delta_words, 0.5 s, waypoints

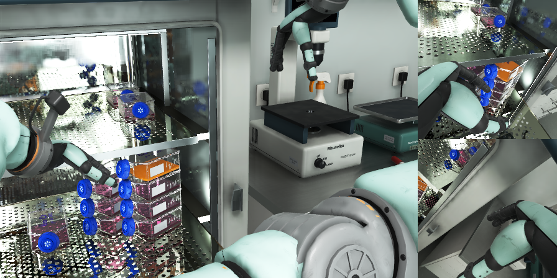R 136 123 671, 0 100 0, -43 0 90, 81, tips 13 -10 103, 18 89 104, 3 90 105. L -159 260 565, 75 63 21, 38 -14 -91, 30, tips 13 -10 105, 13 -68 105, 5 -37 63. Camera 1416, -1 34 94, 100 2 0

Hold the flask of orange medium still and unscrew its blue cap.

R right 0 tipaway 0 L left 2 down 24 away 21 tipaway 20 ccw 7 tipright 26 open 1t500500500i500500500m500500499
